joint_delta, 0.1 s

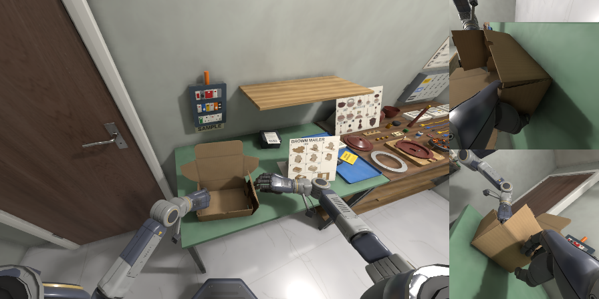R joints 63 45 -83 62 133 -75 -119, 490 -161 73, 30 67 -68, -5 73 69, 30, tips 15 27 125, 21 71 125, 5 74 125, -12 68 122, -27 70 109. L joints -90 -20 68 105 -150 48 103, 468 114 25, 66 18 -73, -15 98 11, 5, tips 12 -37 123, 21 -58 124, 4 -57 125, -13 -56 121, -28 -59 109. Torso joints 582. Base. Head 0 43. Camera 113 -1 669, 73 0 -68, 0 -100 0

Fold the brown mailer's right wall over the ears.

R461505520493515489509509t500495500i500508500m499500500r500504500l500504500 L507492482484504469490495t505484494i500502499m500504498r500501500l500500500 B500500500
